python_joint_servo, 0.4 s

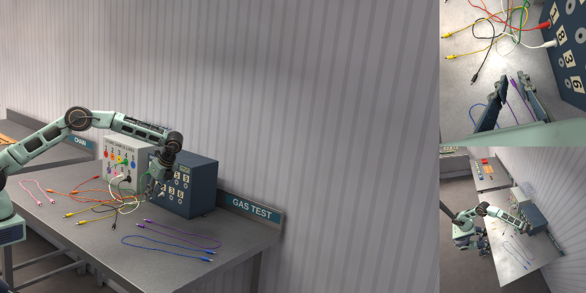R joints 27 50 -18 59 33 90 -136, 547 -253 116, 0 42 -91, 100 0 0, 26. Torso joints 298. Base. Camera -485 -1447 741, 75 62 -24, 65 -76 8
arm.servo_j([0.467, 0.866, -0.318, 1.037, 0.569, 1.579, -2.373])
arm.gripper.move(0.026)
torso.move(0.298)
base.move(0.000, 0.000, 0.000)

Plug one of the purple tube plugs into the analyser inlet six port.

arm.servo_j([0.500, 1.002, -0.271, 0.903, 0.472, 1.632, -2.614])
